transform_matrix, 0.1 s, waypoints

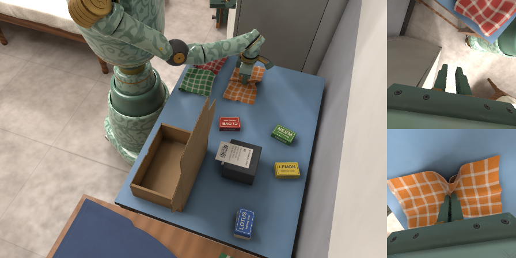R 516 27 21, 0 -1 -100, 4 -100 1, 3. L 329 279 97, -1 -1 -100, -94 -33 1, 18. Base. Camera 638 -946 1063, -19 53 -83, 94 34 0
right matrix: 0.999 0.036 -0.003 0.516 0.036 -0.999 -0.007 0.027 -0.004 0.007 -1.000 0.021; gripper: 0.003
left matrix: 0.334 -0.942 -0.009 0.329 -0.943 -0.334 -0.005 0.279 0.002 0.010 -1.000 0.097; gripper: 0.018
base: 0.000 0.000 0.000

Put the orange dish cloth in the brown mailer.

right matrix: 0.999 0.032 -0.005 0.515 0.032 -0.999 -0.007 0.027 -0.005 0.007 -1.000 0.051
left matrix: 0.328 -0.945 0.001 0.329 -0.945 -0.328 -0.005 0.280 0.005 0.001 -1.000 0.096
